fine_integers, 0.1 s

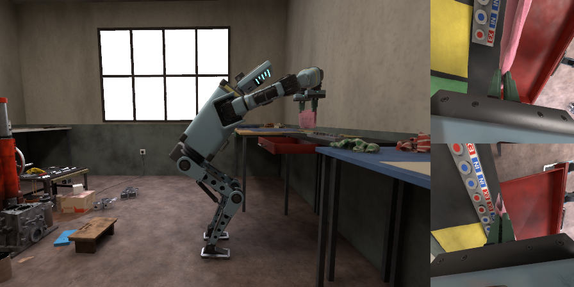R 619 -114 979, -1 0 -100, -100 1 1, 3. L 621 93 980, 0 -1 -100, -100 1 0, 7. Base. Camera 24 -1476 921, -2 99 -11, 100 2 0
61940,-11426,97929,22037,-22335,-85,298,62087,9333,97990,22130,-22251,79,674,0,0,0

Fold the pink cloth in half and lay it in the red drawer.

61597,-11598,96982,22030,-22332,-85,0,61747,9234,96998,22140,-22239,69,594,8,-9,-1
